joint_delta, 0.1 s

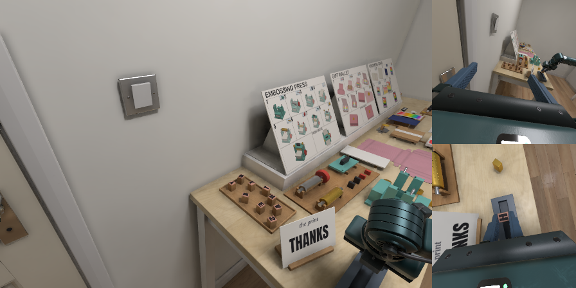R joints 7 73 -20 136 -138 103 105, 339 -395 73, 23 -41 -88, -87 -50 1, 21. L joints -4 32 51 131 -70 81 -31, 346 310 304, 65 -75 -9, -76 -65 -2, 110. Torso joints 382. Base. Camera 119 -13 516, 86 -13 -49, -15 -99 0

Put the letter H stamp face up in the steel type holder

R496499493497492492502492 L500500500500500500500500 B500500500
